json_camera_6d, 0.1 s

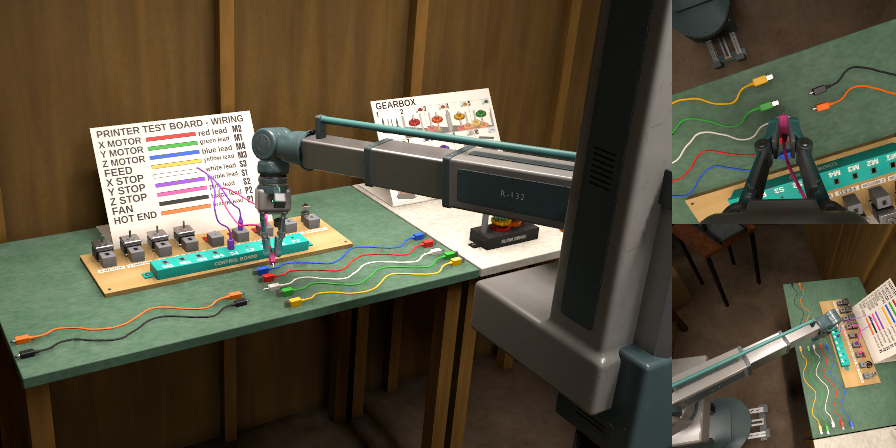R -137 55 1834, -2 99 17, -97 2 -26, 11. Base. Camera 1691, 4 -92 -40
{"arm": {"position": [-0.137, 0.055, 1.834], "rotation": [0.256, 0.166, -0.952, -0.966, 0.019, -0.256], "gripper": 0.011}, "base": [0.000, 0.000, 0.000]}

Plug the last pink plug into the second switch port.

{"arm": {"position": [-0.131, 0.042, 1.855], "rotation": [0.383, 0.431, -0.817, -0.920, 0.094, -0.381], "gripper": 0.000}, "base": [0.000, 0.000, 0.000]}
